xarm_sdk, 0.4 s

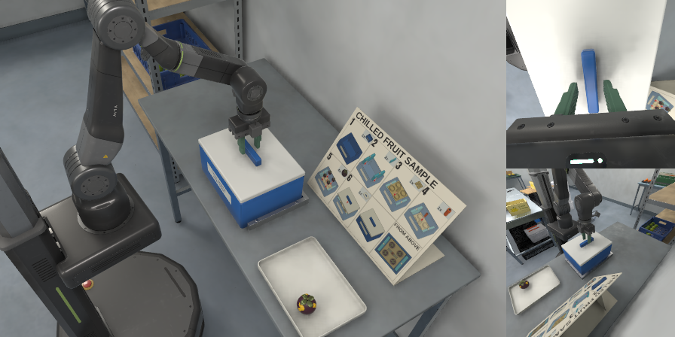R 488 -139 178, 0 0 -100, 99 -12 0, 40. Base. Camera -70 -905 1130, 40 54 -74, 80 -60 0
arm.set_servo_cartesian([487.6, -138.9, 177.9, -179.9, 0.2, 82.9])
arm.set_gripper_position(306)
base.move(0.0, 0.0, 0.0)

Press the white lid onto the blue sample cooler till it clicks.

arm.set_servo_cartesian([478.6, -137.8, 255.1, -179.9, 0.4, 82.9])
arm.set_gripper_position(850)
base.move(0.0, -0.1, 0.0)
